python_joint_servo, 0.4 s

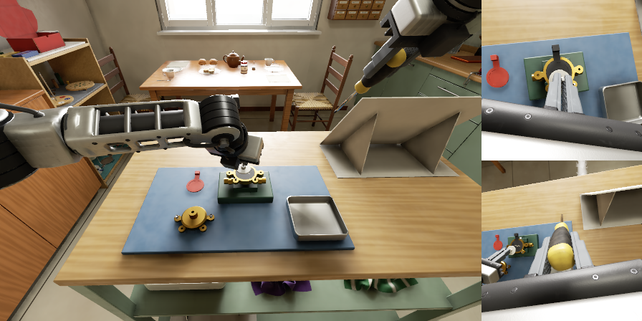R joints 112 65 -78 108 -95 91 41, 481 -303 372, 58 1 -82, 2 -100 0, 29. L joints 87 15 -91 98 -123 72 64, 504 -51 156, 51 -23 -83, -41 -91 0, 5. Torso joints 456. Base. Head -6 40. Camera 125 -9 478, 76 -7 -65, -10 -100 0
right.servo_j([1.951, 1.139, -1.355, 1.891, -1.653, 1.594, 0.720])
right.gripper.move(0.029)
left.servo_j([1.525, 0.263, -1.587, 1.708, -2.145, 1.254, 1.110])
left.gripper.move(0.005)
torso.move(0.456)
base.move(0.000, 0.000, 0.000)
head.move(-0.099, 0.704)

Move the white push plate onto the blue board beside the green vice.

right.gripper.move(0.019)
left.servo_j([1.462, 0.358, -1.639, 1.981, -2.276, 1.322, 1.293])
left.gripper.move(0.000)
head.move(-0.100, 0.704)
